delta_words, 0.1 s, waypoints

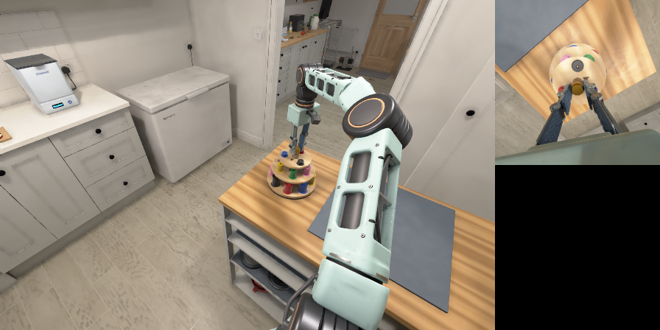R 196 510 697, 1 100 0, -85 0 -53, 29. Base. Camera 1581, 0 65 76, 100 0 0

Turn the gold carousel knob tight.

R right 1 near 1 tipaway 0 open 11 B500500500
